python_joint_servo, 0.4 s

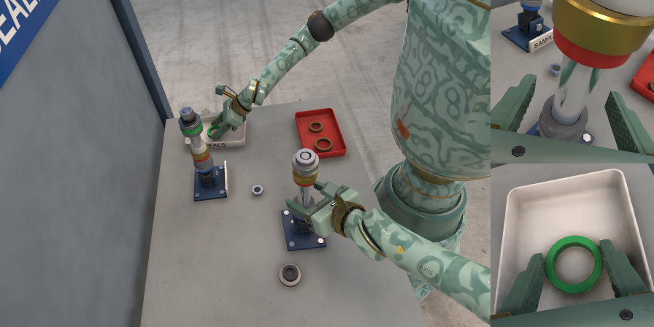R joints 46 37 -63 73 21 -47 -102, 634 -299 781, 74 -8 -67, -11 -99 -1, 56. L joints 64 63 -95 117 100 -5 141, 436 123 921, 40 -81 -43, -90 -44 -1, 72. Torso joints 342. Base. Camera 564 537 1562, -1 -65 -76, -98 15 -12
right.servo_j([0.798, 0.641, -1.101, 1.276, 0.371, -0.823, -1.776])
right.gripper.move(0.056)
left.servo_j([1.126, 1.104, -1.651, 2.047, 1.753, -0.090, 2.457])
left.gripper.move(0.072)
torso.move(0.342)
base.move(0.000, 0.000, 0.000)

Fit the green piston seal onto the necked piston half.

right.servo_j([0.799, 0.641, -1.101, 1.277, 0.372, -0.824, -1.776])
right.gripper.move(0.046)
left.servo_j([1.735, 1.114, -2.173, 2.180, 1.962, 0.039, 2.412])
